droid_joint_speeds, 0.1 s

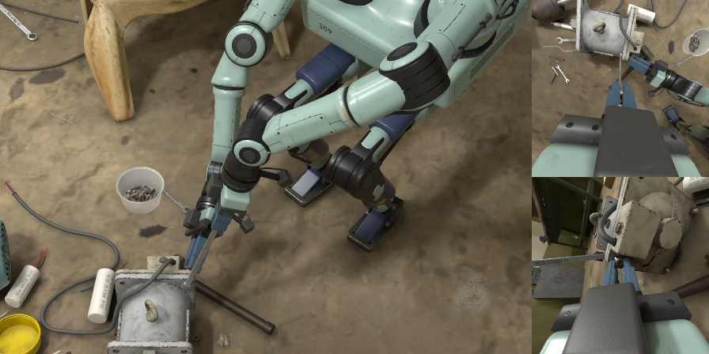R joints 29 118 34 35 96 45 -131, 456 -65 145, 86 43 -27, 3 -58 -81, 13. L joints 8 64 33 82 101 -38 -165, 453 7 358, 18 -18 -97, -73 -69 -1, 7. Torso joints 8. Camera 1221 717 1671, -52 -41 -75, -66 75 5

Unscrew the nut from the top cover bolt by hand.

[0.00, 0.00, 0.01, 0.00, 0.03, -0.05, -0.09, 0.99, 0.00, 0.00, 0.00, 0.00, 0.00, 0.00, 0.00, 1.00, 0.000]
